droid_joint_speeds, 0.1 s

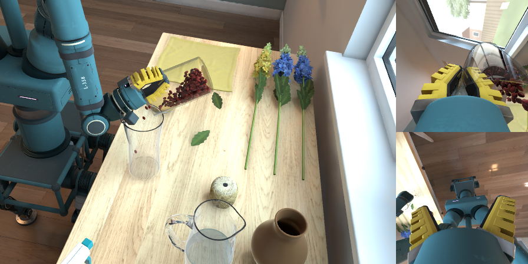R joints -36 16 3 84 -16 93 41, 429 -8 537, 0 0 -100, 0 -100 0, 87. L joints 7 36 -36 131 -98 115 82, 260 533 341, -44 75 49, -25 42 -87, 2. Torso joints 94. Camera 967 694 889, -70 -5 -71, -16 98 9

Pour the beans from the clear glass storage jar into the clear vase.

[-0.01, 0.00, 0.00, 0.00, 0.00, 0.00, 0.01, 0.00, -0.12, 0.20, -0.20, -0.04, 0.06, 0.07, 0.11, 1.00, 0.001]
